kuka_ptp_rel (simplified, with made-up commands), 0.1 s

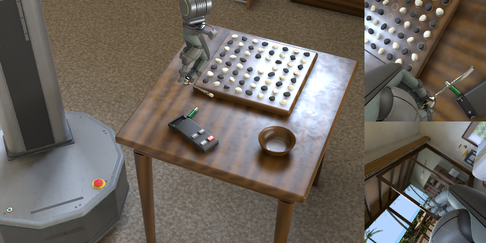R joints 10 21 95 103 -14 10, 712 -289 546, 55 82 14, 81 -57 14, 114, tips 18 -13 147, 25 124 148, 5 125 149, -15 125 145, -33 123 122. L joints -21 30 93 36 -74 104, 269 461 107, 20 -64 -74, 29 -69 67, 0, tips 19 -49 146, 27 -65 148, 8 -65 148, -12 -51 67, -26 -49 60. Torso joints 927. Camera 1622 -18 1316, -68 24 -70, 35 94 -2

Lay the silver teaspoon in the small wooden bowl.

L: PTP_REL {A1 0.96, A2 -0.11, A3 -0.84, A4 -3.88, A5 1.24, A6 0.07}
